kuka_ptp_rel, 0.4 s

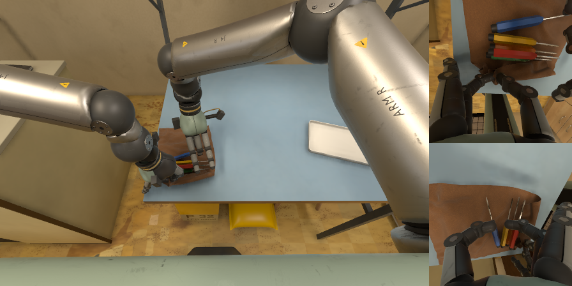R joints 106 -9 -123 76 -66 39 -24, 476 52 38, -26 -7 -96, -92 -28 27, 12, tips 0 -16 128, 23 99 133, 0 14 131, -23 100 131. L joints 105 39 -116 138 -63 -12 -79, 375 126 32, 12 -15 -98, 11 -98 16, 0, tips 0 0 143, 23 -84 143, 0 -16 145, -23 -86 142. Torso joints 679. Base. Camera 127 1 575, 57 -1 -82, -1 -100 0

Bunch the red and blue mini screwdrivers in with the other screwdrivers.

R: PTP_REL {A1 -0.84, A2 0.56, A3 -0.31, A4 1.61, A5 2.17, A6 -4.86, A7 -0.02}
R: GRIP(12.7)
